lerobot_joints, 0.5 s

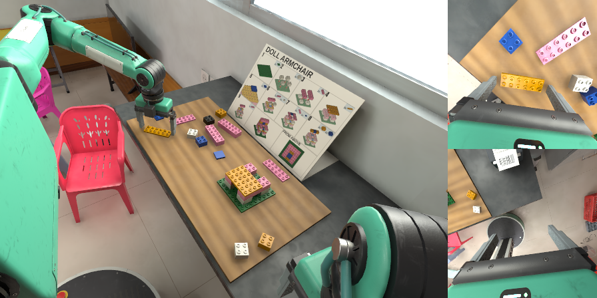R joints 114 69 -91 122 -71 104 -125, 443 -333 268, 0 0 -100, 0 -100 0, 110. L joints 92 84 -106 129 81 -79 97, 404 401 32, 1 0 -100, 78 -62 1, 110. Torso joints 606. Base. Camera 288 -346 642, 34 64 -69, 92 -39 8
{"right_j1.pos": 114.1, "right_j2.pos": 68.8, "right_j3.pos": -90.6, "right_j4.pos": 121.6, "right_j5.pos": -70.8, "right_j6.pos": 103.8, "right_j7.pos": -125.0, "right_grip.pos": 100, "left_j1.pos": 92.1, "left_j2.pos": 84.1, "left_j3.pos": -105.7, "left_j4.pos": 128.9, "left_j5.pos": 81.0, "left_j6.pos": -79.0, "left_j7.pos": 97.2, "left_grip.pos": 100, "t1.pos": 606.4, "forward.pos": 0.0, "left.pos": 0.0, "turn_left.pos": 0.0}

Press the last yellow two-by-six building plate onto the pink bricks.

{"right_j1.pos": 114.1, "right_j2.pos": 68.9, "right_j3.pos": -90.6, "right_j4.pos": 121.6, "right_j5.pos": -70.8, "right_j6.pos": 103.8, "right_j7.pos": -125.0, "right_grip.pos": 100, "left_j1.pos": 91.2, "left_j2.pos": 83.7, "left_j3.pos": -106.1, "left_j4.pos": 128.5, "left_j5.pos": 80.2, "left_j6.pos": -78.0, "left_j7.pos": 97.4, "left_grip.pos": 100, "t1.pos": 606.5, "forward.pos": 0.0, "left.pos": -0.1, "turn_left.pos": 0.0}
